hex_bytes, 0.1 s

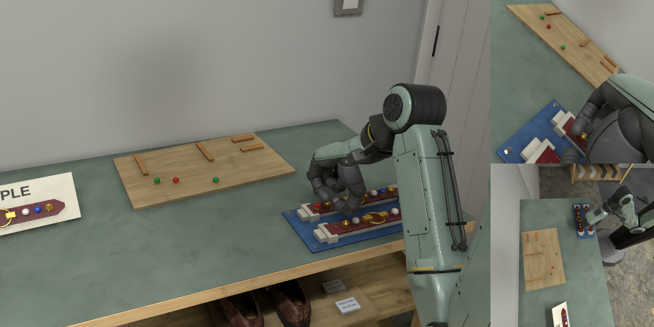R 161 485 728, 0 100 0, -54 0 84, 8, tips 23 37 129, 23 76 131, 8 52 89, -13 48 79. Base. Camera 1393, 0 48 88, 100 1 0

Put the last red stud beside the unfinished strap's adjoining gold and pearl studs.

8868FE7F180D80082AEEE800800800800800800800800800800800800800800800
